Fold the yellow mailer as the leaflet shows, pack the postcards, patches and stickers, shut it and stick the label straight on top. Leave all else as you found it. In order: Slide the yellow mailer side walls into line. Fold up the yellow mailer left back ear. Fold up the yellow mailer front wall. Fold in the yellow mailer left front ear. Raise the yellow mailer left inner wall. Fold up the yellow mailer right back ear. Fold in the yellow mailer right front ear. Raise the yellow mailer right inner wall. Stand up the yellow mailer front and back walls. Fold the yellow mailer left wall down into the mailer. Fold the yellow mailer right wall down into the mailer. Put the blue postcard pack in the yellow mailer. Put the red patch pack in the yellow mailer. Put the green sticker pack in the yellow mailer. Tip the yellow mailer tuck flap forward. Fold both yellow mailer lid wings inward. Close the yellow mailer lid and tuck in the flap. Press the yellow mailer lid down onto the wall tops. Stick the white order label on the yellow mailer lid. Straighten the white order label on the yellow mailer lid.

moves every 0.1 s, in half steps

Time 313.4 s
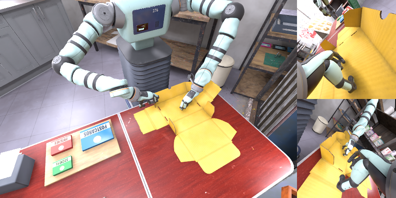C548 R494635357514599503595485527028t513511590i513567592m505537562e403587379 L546659373500600499570500571029t513489591i513432591m505463562e592559424

R443542451499494506500
R457566462501496504500
R469578473 Lt498501500
R476578478
R484556486
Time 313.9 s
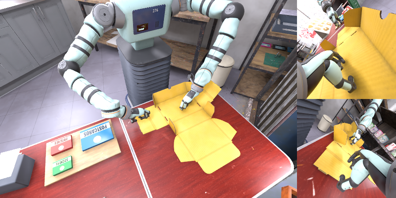C548 R484653348513599505595487529028t513511590i513567592m505537562e404594382 L546659373500600500570500571029t513489590i513432591m505463562e591559424

R495526495
R500506498498500502500 Li499493503
hold
hold
R502508498
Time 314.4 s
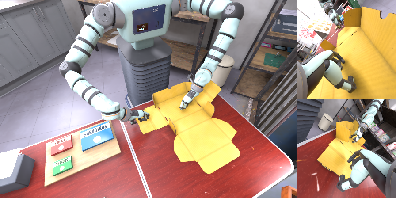C548 R483655347512599503595487529028t513511590i513567592m505537562e405596382 L546659373500600500570500571029t512489590i513432591m505463562e591559424

R502518498
R502522498
R504522501 Lt499502501
R508514502
R509504504t501499500
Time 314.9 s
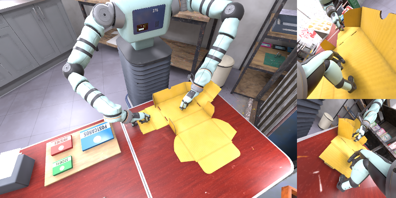C548 R484659348512599503595488529028t512512590i513567592m505537562e407598383 L546659373500600499570500571029t513489591i513432591m505463562e591559424

R513504505 Li499493503
R515504505502500498500
R509500504505500487500
R505496503508500473500t501501500
R503494503511500468500 Lt498501500
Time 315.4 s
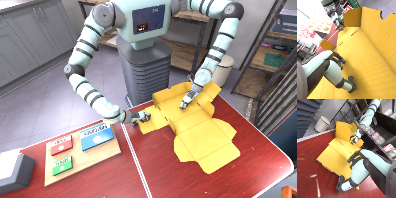C548 R486658348521598506593478529030t512509591i513567592m505537562e407601385 L546659373500600500570500571029t513489591i513433591m505463562e591559424

R503492503509500465500
R503492503509500465500t501503500
R505490503509500465500 Lt498501501
R506488501509500465500t502504499
R506488501511500466500e524538520 Li499492503
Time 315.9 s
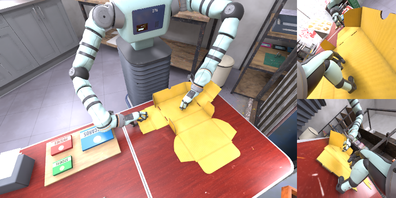C548 R485655348552584516580446525032t513508592i513567592m505537562e408608390 L546659373500600500570500571029t512489591i513433591m505463562e592559424

R507486504511500468500t501506498e528540522
R511484506509500469500t501507498e528534520
R515482507508500471500t501507498e531530517 Lt498500500i499491503
R517484508510500473500e532528515 Lt498499500
R521484509509500475500t501505498e532526513 Lt500499501i500500501
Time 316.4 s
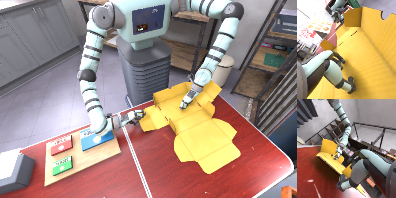C548 R485649348571567522564426520026t513513590i513567592m505537562e413615394 L546659373500600500570500571030t512490591i513432591m505463562e592559424

R523482509507500477500e534526515 Lt501496500i501504499m500501498
R527480510507500479500e532524515 Lt501493500i501508498m500500497
R528478512506500483500t501499501e528522514
R521488509t501497502 Lt502493499i501504500m500500497
Rt501495502 Lt501501500i499494502m500500503
